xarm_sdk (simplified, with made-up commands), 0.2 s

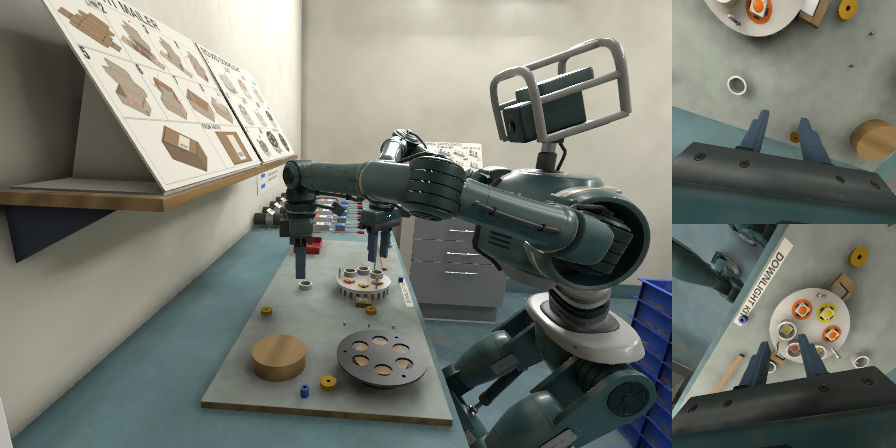R 390 -23 97, 1 0 -100, 63 78 0, 39. L 570 104 99, 0 1 -100, -18 98 1, 42. Base. Camera 455 828 392, 5 -97 -25, -100 -6 3
right.set_servo_cartesian([390.4, -23.1, 97.0, 179.7, 0.4, 141.0])
right.set_gripper_position(302)
left.set_servo_cartesian([569.8, 103.8, 98.9, 179.4, 0.0, -169.9])
left.set_gripper_position(322)
base.move(0.0, 0.0, 0.0)

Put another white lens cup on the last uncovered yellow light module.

right.set_servo_cartesian([383.5, -60.1, 101.6, 179.8, 0.4, 144.9])
right.set_gripper_position(325)
left.set_servo_cartesian([570.6, 76.2, 95.6, 179.4, 0.0, -169.9])
base.move(-0.2, 0.0, 0.0)
